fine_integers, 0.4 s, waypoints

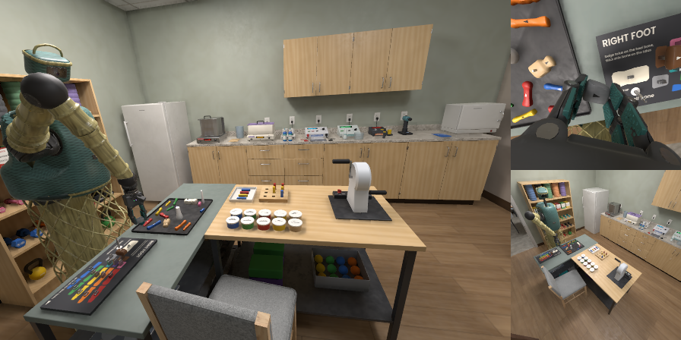R 504 -160 121, 1 0 -100, -51 -86 -1, 39. Base. Camera 1313 -1060 712, -16 93 -33, 99 15 -6
50385,-16013,12139,-30231,8329,-105,3950,0,0,0

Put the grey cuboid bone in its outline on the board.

45959,-29642,10097,-31363,1951,-53,2653,7,1,-2
